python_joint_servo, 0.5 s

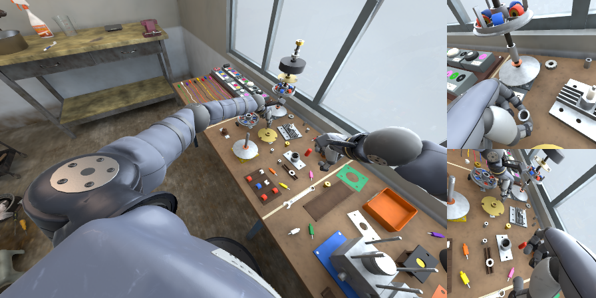R joints 86 37 -87 114 57 -70 58, 521 -49 974, 0 0 -100, 91 42 0, 25, tips 16 19 106, 16 75 108, 6 43 74, -10 40 66, -22 39 59. L joints 68 22 -79 42 62 -36 52, 779 201 819, 12 -36 -93, -95 -30 0, 8, tips 15 -31 125, 15 -65 125, 6 -43 74, -10 -40 66, -21 -39 59. Torso joints 680. Base. Head 35 52. Camera 111 44 1384, 50 36 -79, 58 -81 0
right.servo_j([1.503, 0.638, -1.526, 1.996, 0.987, -1.219, 1.011])
right.gripper.move(0.025)
right.move_thumb(0.016, 0.019, 0.106)
right.move_index(0.016, 0.075, 0.108)
right.move_middle(0.006, 0.043, 0.074)
right.move_ring(-0.010, 0.040, 0.066)
right.move_little(-0.022, 0.039, 0.059)
left.servo_j([1.192, 0.392, -1.370, 0.731, 1.087, -0.624, 0.900])
left.gripper.move(0.008)
left.move_thumb(0.015, -0.031, 0.125)
left.move_index(0.015, -0.065, 0.125)
left.move_middle(0.006, -0.043, 0.074)
left.move_ring(-0.010, -0.040, 0.066)
left.move_little(-0.021, -0.039, 0.059)
torso.move(0.680)
base.move(0.000, 0.000, 0.000)
head.move(0.619, 0.908)

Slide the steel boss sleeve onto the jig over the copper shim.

right.servo_j([1.503, 0.638, -1.526, 1.997, 0.986, -1.219, 1.011])
right.move_thumb(0.016, 0.018, 0.106)
right.move_index(0.017, 0.075, 0.107)
left.servo_j([1.196, 0.397, -1.370, 0.742, 1.084, -0.631, 0.905])
left.gripper.move(0.000)
left.move_thumb(0.017, -0.051, 0.117)
left.move_index(0.019, -0.046, 0.119)
left.move_middle(0.006, -0.043, 0.071)
left.move_ring(-0.010, -0.040, 0.063)
left.move_little(-0.021, -0.039, 0.057)
